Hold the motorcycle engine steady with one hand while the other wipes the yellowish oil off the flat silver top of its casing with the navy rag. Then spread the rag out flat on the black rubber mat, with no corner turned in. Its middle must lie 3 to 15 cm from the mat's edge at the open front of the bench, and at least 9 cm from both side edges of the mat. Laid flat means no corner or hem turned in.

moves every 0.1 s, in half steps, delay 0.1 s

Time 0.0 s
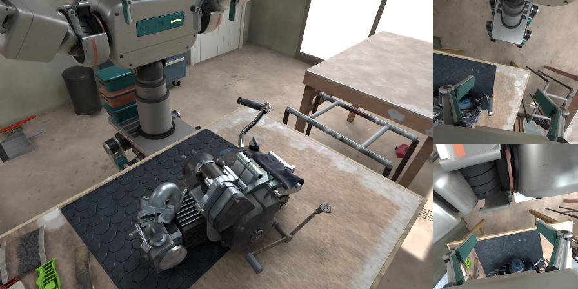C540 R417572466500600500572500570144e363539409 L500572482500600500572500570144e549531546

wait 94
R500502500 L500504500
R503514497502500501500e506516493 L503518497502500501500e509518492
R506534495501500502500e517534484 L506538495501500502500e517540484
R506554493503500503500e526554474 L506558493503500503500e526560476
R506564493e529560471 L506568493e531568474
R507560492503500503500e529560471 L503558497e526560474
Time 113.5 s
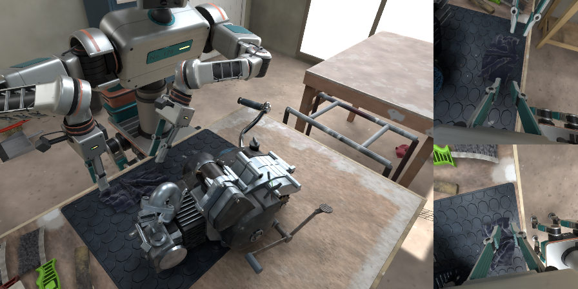C540 R422646380500600501428500570029e343603400 L457648411461584463429498570028e538609497

hold
hold
hold
R502514499 L500510494
R505528497 L500522487
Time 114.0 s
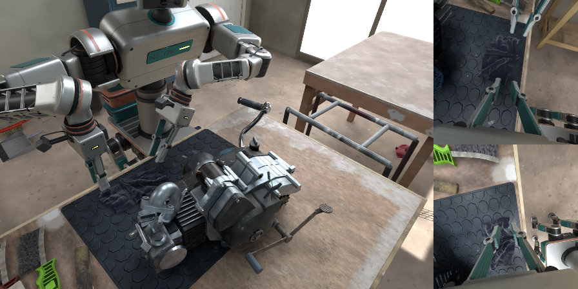C540 R423646380500600501428500569029e344603400 L457648411461584463429498570028e538609497

R505546497 L496538478
R505556497498500499500 L493544473
R502552499 L490542476
R502542501 L491534483
R500524500 L493520489
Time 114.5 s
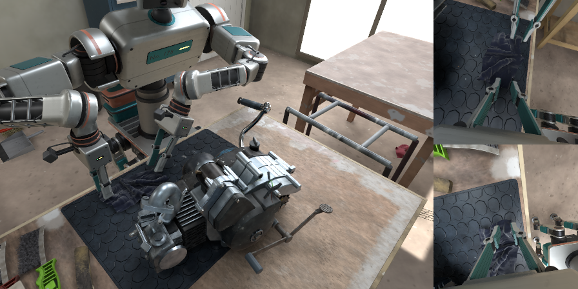C540 R424655380500600500428500569029e343605400 L456655406461584463429498570028e535613495

hold
hold
hold
hold
R501504498
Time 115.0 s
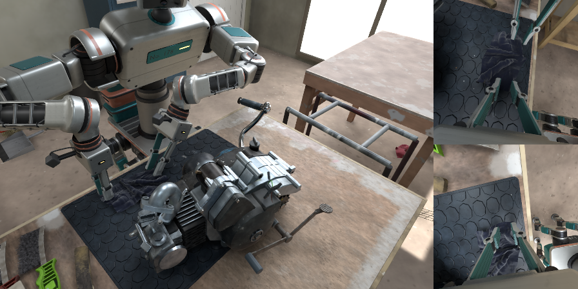C540 R424658380500600500428500569029e343605400 L455657405461584462429498570028e533614495

R501506498 L499506498
hold
R500506500500500500490 L499508498500500500490
R500506500500500500490 L499508498500500500490
R500506500500500500490 L498506499500500500490
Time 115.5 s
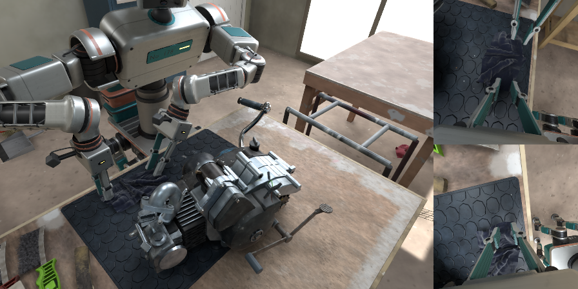C540 R424658380500600500428500570029e343605400 L455657405461584462429498570027e533614495

hold
R501504498500500500491 L498506501501500502491
R501504498500500500491 L498506499501500502491
R501502498500500500495 L496508499502500501491
R501504498500500500495 L498506499502500501495
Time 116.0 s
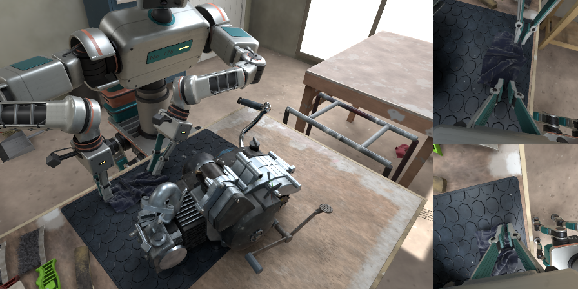C540 R424659380500600500428500570009e343605400 L455658405461584461428499570007e533614495

R501504498501500498495
R499504498 L498506499
hold
R501506498 L496508499
hold
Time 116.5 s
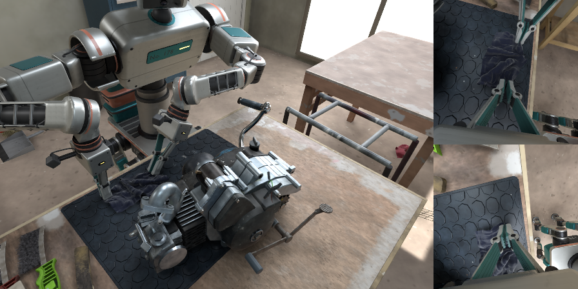C540 R424659380500600500428500570002e343605401 L455658405461584462428498570007e533614495

hold
hold
hold
R501508498
L496508499
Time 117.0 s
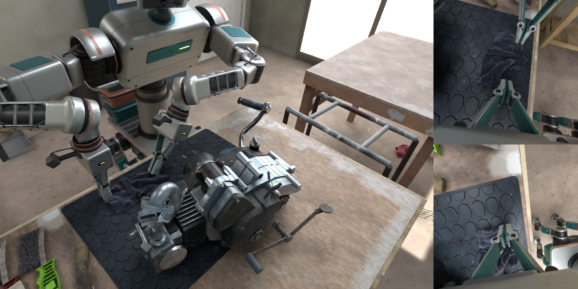C540 R424659380500600500428500570002e343605400 L455658405461584462428498570002e533614495

R501506498
hold
hold
hold
hold
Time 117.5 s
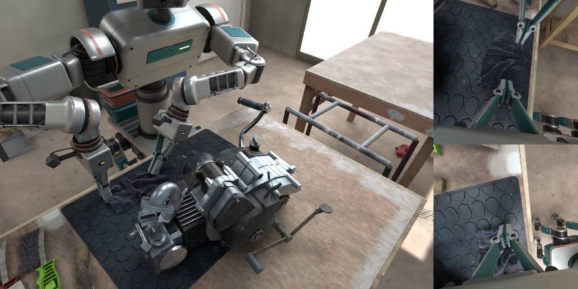C540 R424659380500600500428500570002e343605400 L455658405461584462428498570002e533614495

hold
hold
hold
R501508498
hold
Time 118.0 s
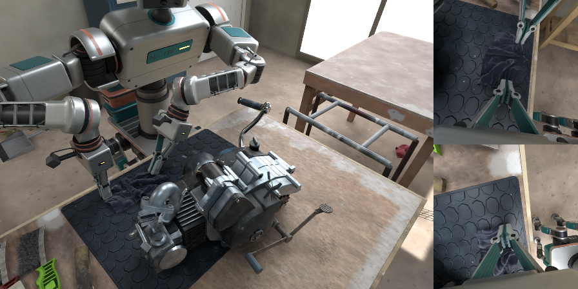C540 R424659380500600500428500570002e343605400 L455658405461584462428498570002e533614495

R501506498
hold
hold
R501508498
hold
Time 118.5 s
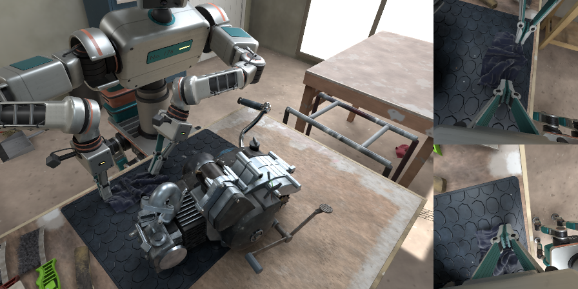C540 R424659380500600500428500570002e343605400 L455658405461584462428498570002e533614495

hold
R501506498
L496510499
hold
R501508498
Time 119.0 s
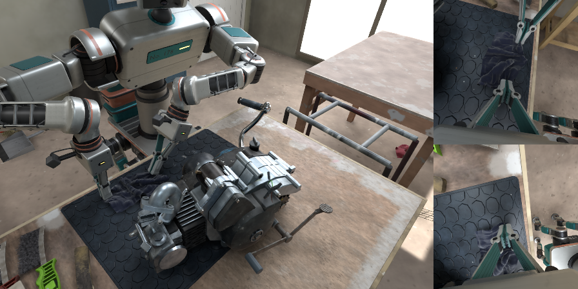C540 R424659380500600500428500570002e343605400 L455658405461584462428498570002e533614495

L496508501
hold
hold
L496510499
R501506498
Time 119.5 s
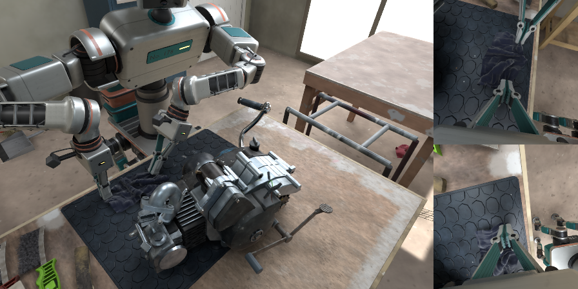C540 R424659380500600500428500570002e343605400 L455658405461584461428499570002e533614495

hold
L496508501
R501508498
hold
L496510499
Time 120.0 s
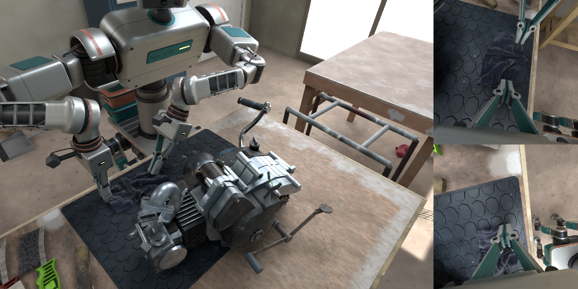C540 R424659380500600500428500570002e343605400 L455658405461584462428499570002e533614495

hold
R501506498
L496508501
hold
hold
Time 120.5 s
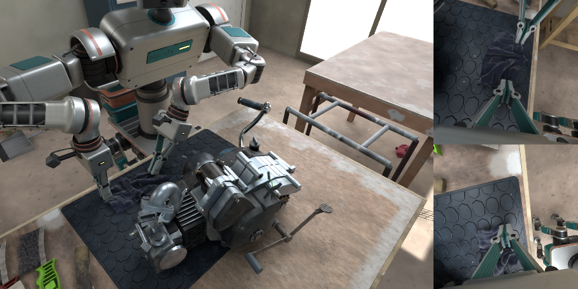C540 R424659380500600500428500570002e343605400 L455658405461584462428498570002e533614495

R503498497 L500500500
R507486492 L504488499
R513464485500498500500 L515466498
R518442480 L524444497
R522430475 L531432495
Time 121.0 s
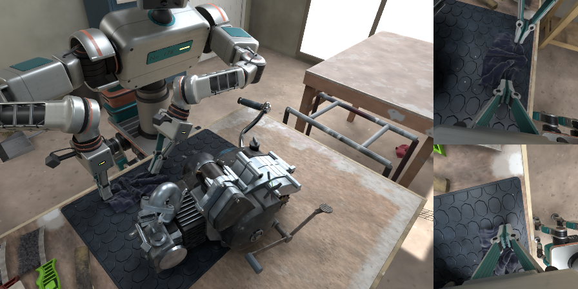C540 R425656379500600500428500569002e344605400 L456656404461584462428498570002e533613495

R525430472 L533430493502502501500
R528432471 L534430489
R530432469 L537430488
R530432469 L535432487
R528436471 L535436487
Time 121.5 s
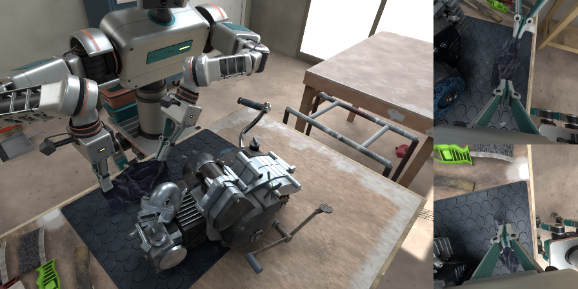C540 R430641373500600500428500569002e353601395 L463640403460584463429497570002e535603495

R524450476 L529450488
R517464484e525472493 L519464491
R509482492 L510482495
hold
L500500500
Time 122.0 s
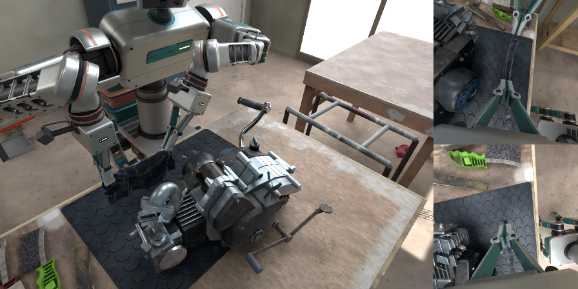C540 R435630368500600500428500569002e360595392 L468629400460584463429497570002e535595496

L500502500
hold
hold
hold
hold
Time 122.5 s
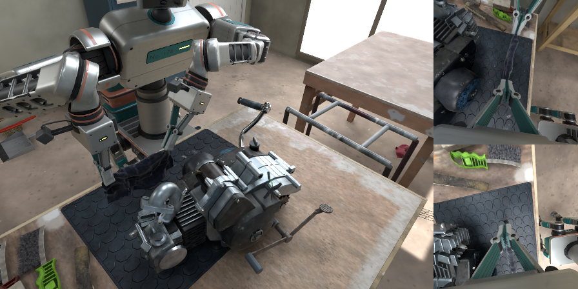C540 R435630368500600500428500569002e360595392 L468629401460584463429497570002e535595496

hold
R499502498
hold
hold
R500502500
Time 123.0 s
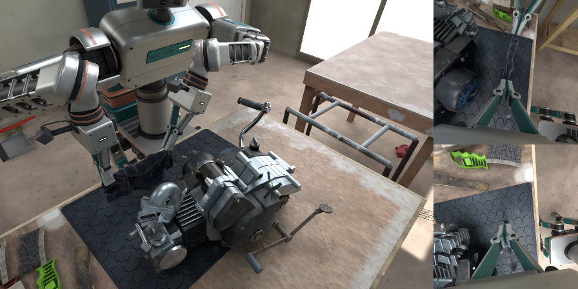C540 R435630368500600500428500569002e360595392 L469629401460584463429497570002e535595496

hold
hold
hold
hold
hold
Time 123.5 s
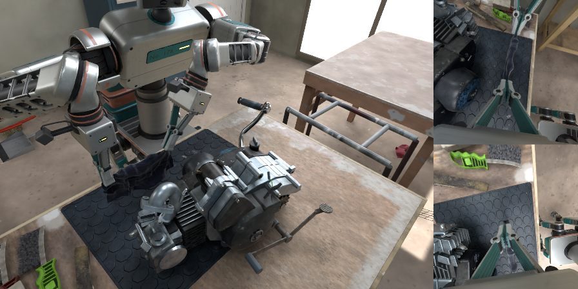C540 R435630368500600500428500569002e360595392 L469629401460584463429497570002e535595496

hold
hold
hold
hold
hold
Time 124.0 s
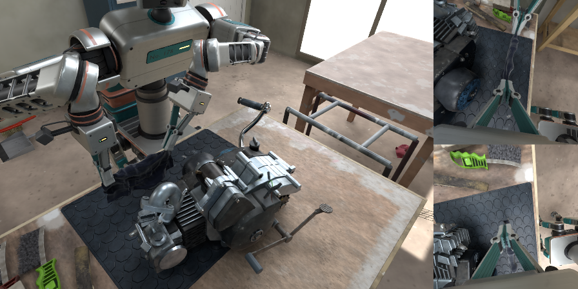C540 R435630368500600500428500569002e360595392 L469629401460584463429497570002e535595496

R508504494 L510504495497498497500
R519508487 L519508487493494496500
R530516476501500502500 L532516476488490492500
R536522471 L537522474486490492500
R525530478501502502500 L526532483
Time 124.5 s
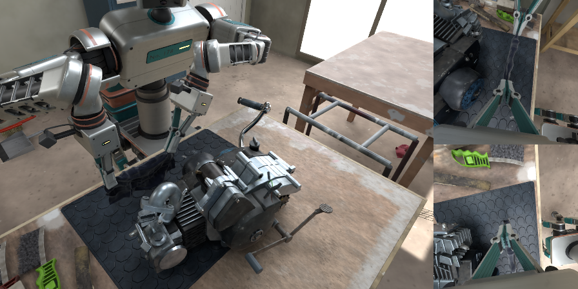C540 R437631366500600500428500569002e363595391 L471630399463583459427502568002e536596496

R510538495503502503500 L507540498
R491544510507500506500 L490544514500500500500
R479546521508500509500 L478546525503502503500
R472548529511500512500 L472548531507504504500
R467546534515500513500 L467546534507504504500
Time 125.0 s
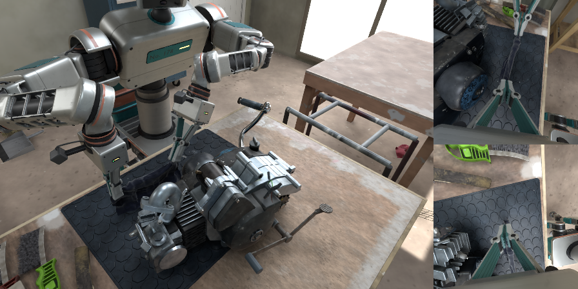C540 R439640365496600504428494569002e366598390 L473639398466583455425506566002e540601498

R464546535516500515500 L464546535507506504500
R464546535516500515500 L464546535507506504500
R466544536516500515500 L466544536510506503500
R467542534514500515500 L467540534510504503500
R469538533513500512500 L469536533510504503500
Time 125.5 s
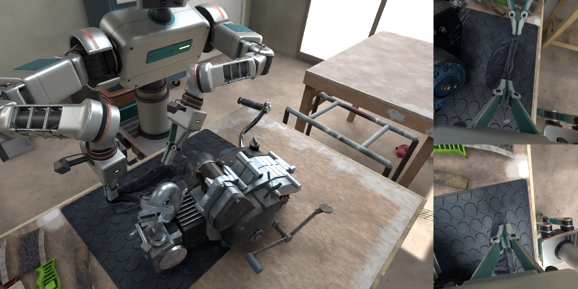C540 R432650372485598515430479568002e363601391 L465649406462584461428500569002e540608498

R472534531513500512500 L470532531508504502500
R476530526511500512500 L474528526508504500500
R480522519510500509500 L479524521506504500500
R488514513 L488514513
R494506507 L494506507
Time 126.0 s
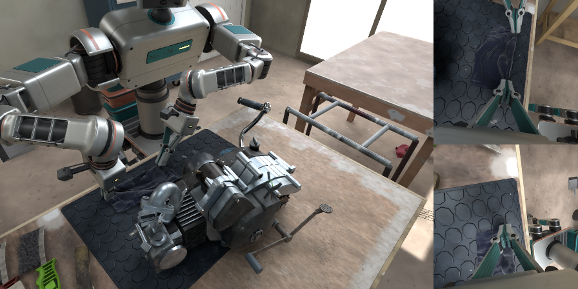C540 R426657379477594524432467565002e362603391 L459656412460586467430495571002e539611498

hold
hold
hold
hold
hold
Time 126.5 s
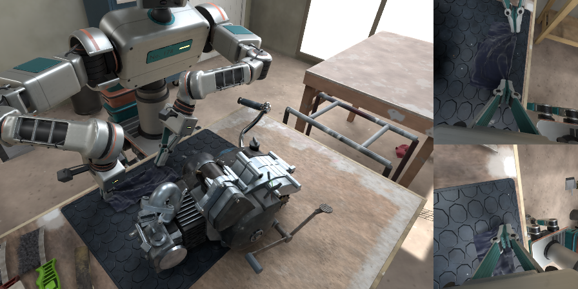C540 R425658380476594525433465565002e361603391 L458657413460586468430494572002e539611498

hold
hold
hold
hold
hold
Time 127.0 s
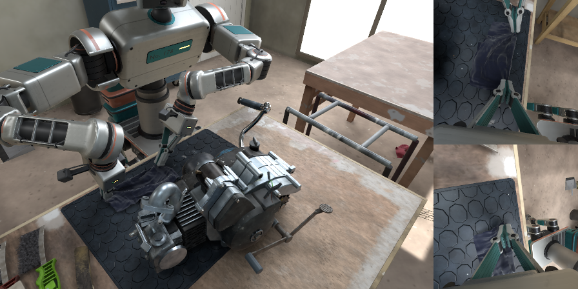C540 R425658379476594525433465565002e361603391 L458657413460586468430494572002e539611498

hold
hold
hold
hold
hold
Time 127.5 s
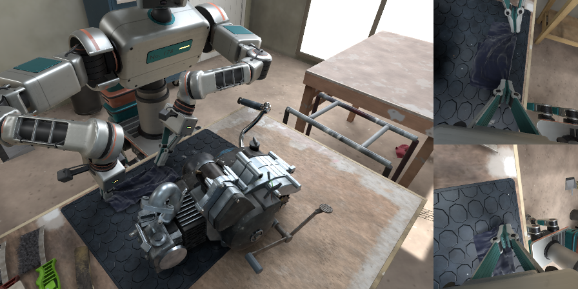C540 R425658379476594525433465565002e361603391 L458657413460586468430494572002e539611498

R497498503500500500516 L497500503500500500516
R494498507 L494502507
R491496508 L493502510
R488496511 L490502512
R483496516 L487502517
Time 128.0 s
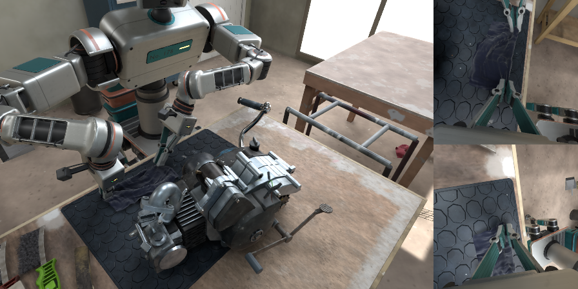C540 R424657380476594525433465565015e360603392 L457657414460586468430494572016e539612498

R477498522 L482502520
R473500527 L479500523
R471498527 L478498525
R477494522 L482492524
R482482518501500498500 L491480524
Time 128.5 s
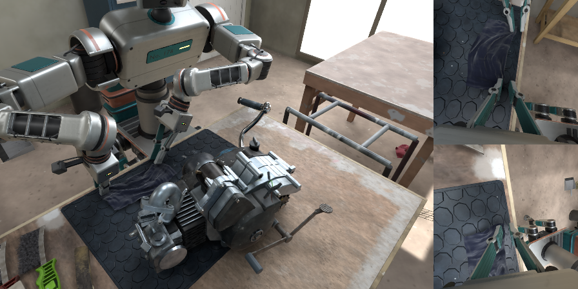C540 R419657385476594525432466565018e355603394 L454657418460586468430494572018e540612498

R494458507499500498500 L501456523
R505438497495500494500 L516434524
R519428491487500488500e499468502 L535418531501500502500
R528430492479500481500e492472506 L551414538
R534438491474500476500 L558420542
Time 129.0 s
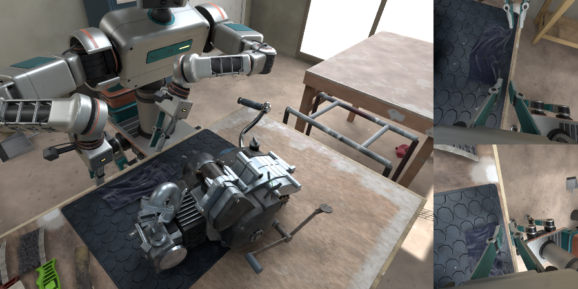C540 R418647386480596521431470566018e352600395 L455647424460586468430494571018e544606500

R535446494473500473500 L557430540
R531458493474500476500 L545450532
R525468495479500479500 L532466520
R516480496 L517484511
hold
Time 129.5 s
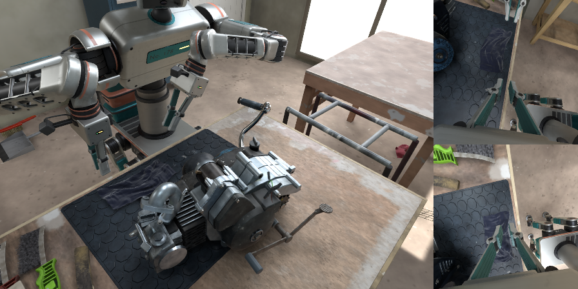C540 R425636385497600502428497569018e348598397 L466633432459585468430493571018e554598507

hold
hold
hold
hold
hold
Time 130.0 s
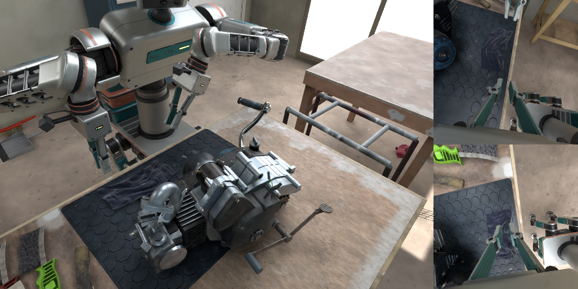C540 R426635385500600500428500569018e348598397 L467632432459585468430493571018e554598508

R504508493 L499506489501498498503
R508518486 L501514475499494496500
R515532471 L502530451500488494500
R520544460 L505546428500482494500
R524554455499500498500 L506558410500478492500
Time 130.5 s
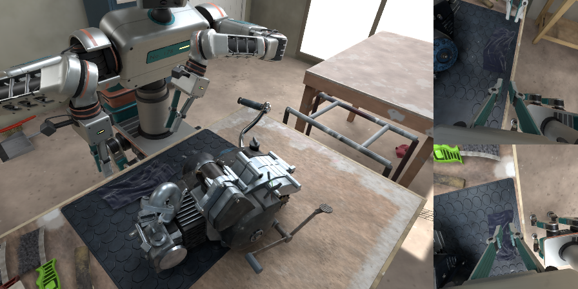C540 R427638382500600500428499569018e349599397 L467634428462586467428495569018e552598506

R524558455 L506566402499476489500
R522558461 L506564410498478491500
R519554466 L506560425498482491500
R513552477 L505558447
R508546486 L500554465499494498500
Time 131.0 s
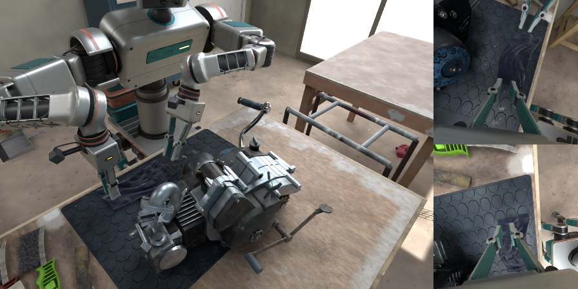C540 R433650373500600500428500569018e353602395 L468648409473589463418499557021e540601498

R504540493 L499548481
R503532497 L497538489498498499500
R501520498 L499524496
hold
L500502500
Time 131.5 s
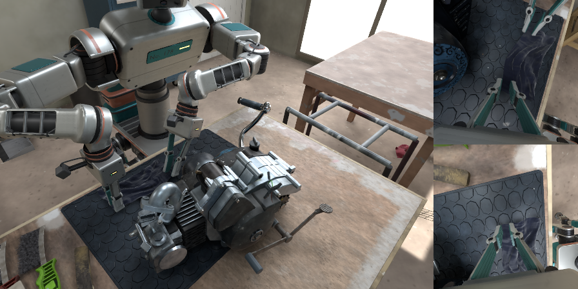C540 R434658371500600500428500569018e353605395 L468657404475589461416500555021e536606496

hold
hold
R500502500500500500491 L500502500500500500490
R500502500500500500491 L500502500500500500490
R500502500500500500492 L500504500500500500490
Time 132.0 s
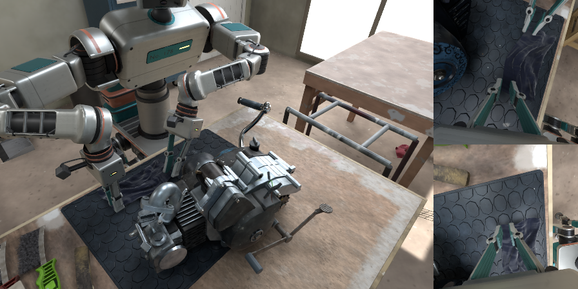C540 R434658371501600500428501569017e353605395 L468657404475589461416500555021e536606496

R500500500500500500495 L501502498500500500491
L501502498500500500495
hold
L500500500500500500495
hold
